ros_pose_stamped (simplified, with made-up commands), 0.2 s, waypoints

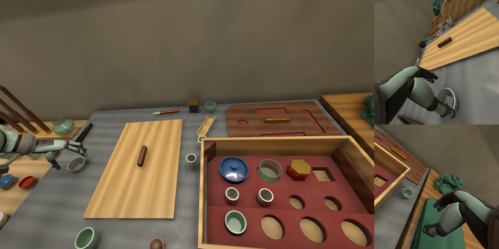R 520 -361 173, 0 -1 -100, 100 0 0, 46, tips 13 10 104, 18 69 105, 3 69 105. L 321 589 56, 0 -2 -100, -86 50 -1, 74, tips 13 4 105, 18 -83 106, 3 -83 105. Base. Head 25 28. Camera 231 40 467, 62 38 -68, 41 -90 -13
right_pose: {position: {x: 0.5195, y: -0.3606, z: 0.1727}, orientation: {x: 0.706, y: 0.708, z: -0.003, w: 0.002}}
right_gripper: {position: 0.0458}
right_thumb: {thumb_x: 0.0128, thumb_y: 0.0104, thumb_z: 0.1045}
right_index: {index_x: 0.0179, index_y: 0.0686, index_z: 0.1051}
right_middle: {middle_x: 0.0033, middle_y: 0.0688, middle_z: 0.1050}
left_pose: {position: {x: 0.3206, y: 0.5895, z: 0.0563}, orientation: {x: 0.498, y: -0.867, z: 0.008, w: 0.005}}
left_gripper: {position: 0.0737}
left_thumb: {thumb_x: 0.0128, thumb_y: 0.0035, thumb_z: 0.1048}
left_index: {index_x: 0.0182, index_y: -0.0827, index_z: 0.1057}
left_middle: {middle_x: 0.0029, middle_y: -0.0828, middle_z: 0.1054}
base: {forward: 0.0000, left: 0.0000, turn_left: 0.000}
head: {pan: 0.445, tilt: 0.486}

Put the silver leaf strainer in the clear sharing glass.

right_pose: {position: {x: 0.5196, y: -0.3610, z: 0.1729}, orientation: {x: 0.706, y: 0.708, z: -0.003, w: 0.002}}
right_thumb: {thumb_x: 0.0130, thumb_y: 0.0101, thumb_z: 0.1045}
right_index: {index_x: 0.0179, index_y: 0.0688, index_z: 0.1051}
right_middle: {middle_x: 0.0033, middle_y: 0.0689, middle_z: 0.1050}
left_pose: {position: {x: 0.3186, y: 0.6001, z: 0.0516}, orientation: {x: 0.497, y: -0.867, z: 0.003, w: 0.005}}
left_gripper: {position: 0.0733}
left_thumb: {thumb_x: 0.0128, thumb_y: 0.0036, thumb_z: 0.1048}
left_middle: {middle_x: 0.0030, middle_y: -0.0829, middle_z: 0.1054}
base: {forward: 0.0001, left: -0.0001, turn_left: 0.000}
